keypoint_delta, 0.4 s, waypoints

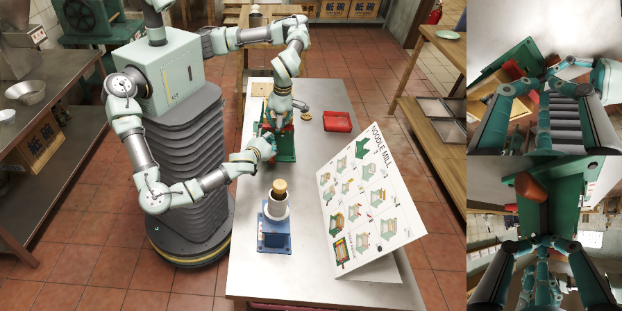R 124 723 836, 49 31 82, -67 -47 58, 0, tips 0 -11 147, 6 -1 145, -7 -1 144. L 145 655 840, -1 100 6, -10 6 -99, 18, tips 0 17 146, 15 -9 146, -15 -8 147. Base. Camera 853, -2 69 72, 100 3 0

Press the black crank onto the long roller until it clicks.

R503501525498500501498500501t500506498i496503500m503502500 L501500502500500503499500494t500500500i500500500m500500500 B500500500
